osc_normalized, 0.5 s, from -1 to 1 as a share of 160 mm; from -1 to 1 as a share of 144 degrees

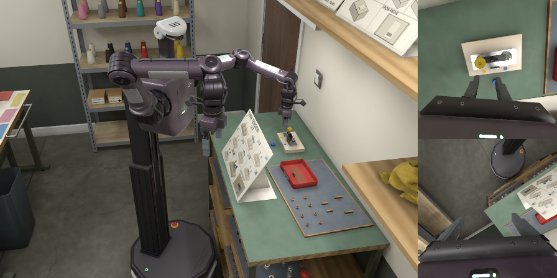R 396 -347 497, 0 0 -100, 0 100 0, 110. L 507 495 115, 0 0 -100, 26 -97 0, 36. Base. Camera 792 -1378 1238, -31 78 -55, 93 36 -1

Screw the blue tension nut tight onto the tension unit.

[0.000, -0.001, 0.000, 0.000, 0.000, 0.000, -1.00, -0.209, -0.240, -0.074, 0.002, 0.000, 0.379, 0.34, 0.000, 0.000, 0.000]
